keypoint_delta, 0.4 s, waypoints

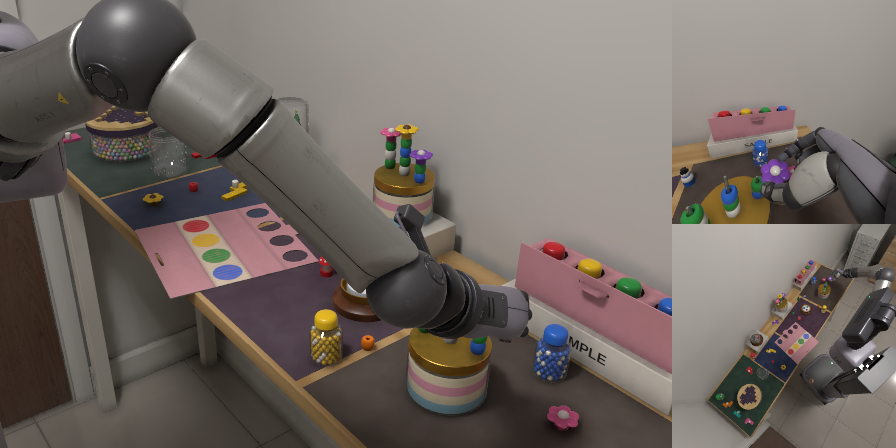R 170 459 647, 6 72 69, 100 0 -8, 19, tips 13 18 104, 13 61 105, 6 38 53, -8 36 47. Base. Camera 609, 0 47 88, 100 -1 0

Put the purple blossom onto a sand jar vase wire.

R500501515514501499484501502t501516495i502483496m500499500r500500500
